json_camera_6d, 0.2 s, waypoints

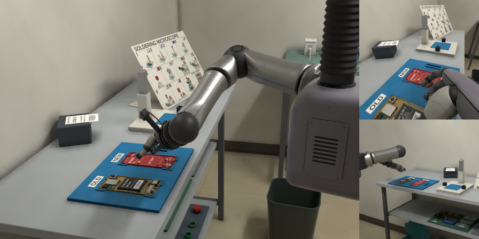R -106 87 1057, -73 59 34, 22 -28 94, 36, tips 13 6 94, 13 73 94, 5 36 62, -9 34 56. Camera 586, -4 -93 -37
{"arm": {"position": [-0.106, 0.087, 1.057], "rotation": [-0.644, -0.761, -0.077, 0.217, -0.279, 0.935], "gripper": 0.036, "thumb": [0.013, 0.006, 0.094], "index": [0.013, 0.073, 0.094], "middle": [0.005, 0.036, 0.062], "ring": [-0.009, 0.034, 0.056]}}

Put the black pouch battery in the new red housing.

{"arm": {"position": [-0.106, 0.094, 1.060], "rotation": [-0.645, -0.761, -0.076, 0.217, -0.278, 0.936], "gripper": 0.036, "thumb": [0.013, 0.006, 0.094], "index": [0.013, 0.073, 0.094], "middle": [0.005, 0.037, 0.063], "ring": [-0.009, 0.034, 0.056]}}
